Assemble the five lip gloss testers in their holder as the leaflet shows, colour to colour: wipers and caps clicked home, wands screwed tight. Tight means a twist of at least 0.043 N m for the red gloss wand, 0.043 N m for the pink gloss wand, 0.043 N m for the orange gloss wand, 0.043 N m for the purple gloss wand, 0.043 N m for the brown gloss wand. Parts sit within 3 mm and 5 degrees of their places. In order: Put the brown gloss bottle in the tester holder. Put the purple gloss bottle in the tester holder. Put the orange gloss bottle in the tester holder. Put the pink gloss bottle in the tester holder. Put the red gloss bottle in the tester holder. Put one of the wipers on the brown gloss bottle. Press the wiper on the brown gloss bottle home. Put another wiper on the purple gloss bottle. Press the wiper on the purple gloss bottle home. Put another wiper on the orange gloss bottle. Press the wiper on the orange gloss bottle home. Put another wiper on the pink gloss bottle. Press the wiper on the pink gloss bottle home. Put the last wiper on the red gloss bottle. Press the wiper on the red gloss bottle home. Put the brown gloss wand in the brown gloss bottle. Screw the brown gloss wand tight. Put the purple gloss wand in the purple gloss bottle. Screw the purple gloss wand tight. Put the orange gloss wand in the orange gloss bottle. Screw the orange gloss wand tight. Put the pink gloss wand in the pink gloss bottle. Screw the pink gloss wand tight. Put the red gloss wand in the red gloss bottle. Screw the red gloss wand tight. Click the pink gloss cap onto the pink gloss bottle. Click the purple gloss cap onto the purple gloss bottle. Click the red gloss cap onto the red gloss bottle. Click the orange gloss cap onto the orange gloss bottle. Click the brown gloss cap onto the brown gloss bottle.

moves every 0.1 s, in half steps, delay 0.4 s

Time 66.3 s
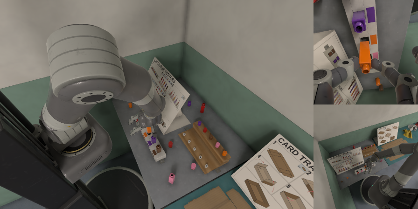C546 R480681384487593533403495476018t500478675i530595676m500519678r470594676e470538304

hold
hold
hold
R500514500
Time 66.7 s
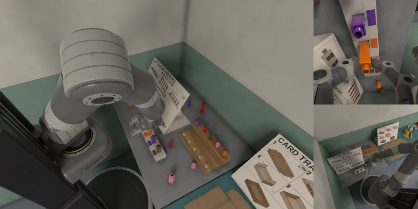C546 R480685384487593535403495477018t500478675i530595676m500519678r470594676e473540305

R500526500
R502528501
R500520500
R498510499
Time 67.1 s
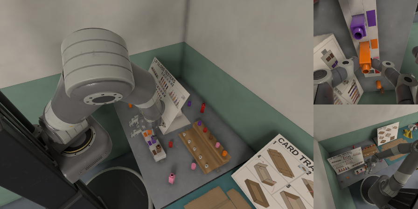C546 R480686384487593534403495477018t500478675i530595676m500519678r470594676e474540306

hold
R500500500
hold
Rt500507498m500490497
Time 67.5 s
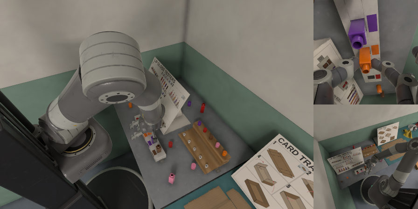C546 R480691384487593535403495477018t500478675i530595676m500519678r470594676e478542309

Rt500502499m500496499
R500498500t500499500m500501500
Rt500498500m500502500
Rt500497500m500503500
Rt500496500m500504500
Ri500502499r500502499
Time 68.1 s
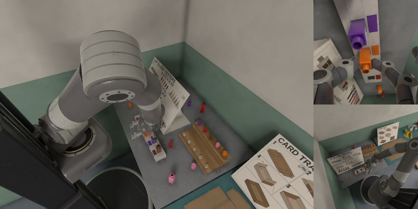C546 R480691384487593534403495477019t500477675i530595676m500519678r470594676e478542309

Ri500515492m500503500r500514493
R500498500t500498500i500517491m500503500r500517491
R500492500i500516490r500520488
R500484500i500515489r500514490
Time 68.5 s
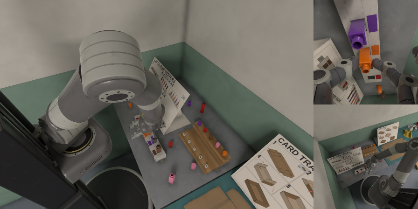C546 R480690384487593534403495477027t500473676i530595676m500523678r470594676e478542309

R500474500i500513490r500512491
R501466498r500508494
R507456493r500505496
R517450482500502500500
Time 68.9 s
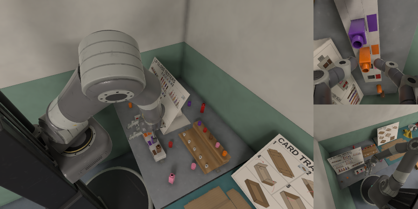C546 R480689384487593534403495477032t500471676i530613666m500526678r470614665e476541308

R533454462499512502500i500501499
R547464445497526501500r500504497
R552476434493546500500
R550486430490564500500r500503497
